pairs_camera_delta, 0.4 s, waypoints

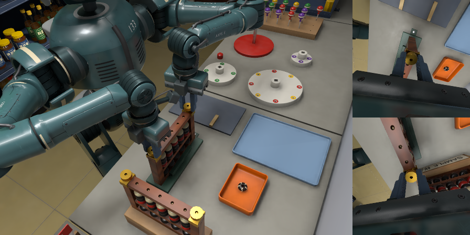R -62 83 723, 9 69 72, 78 41 -48, 24. L 34 -36 824, 8 69 72, 90 26 -35, 24. Base. Camera 744, -8 -68 -72

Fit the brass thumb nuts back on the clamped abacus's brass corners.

R: position x=+0 y=+1 z=+1 rotation rx=+0.6 ry=+0.5 rz=+0.1 grip=+15 | L: position x=+0 y=+1 z=-1 rotation rx=+0.0 ry=-0.4 rz=-0.4 grip=+15
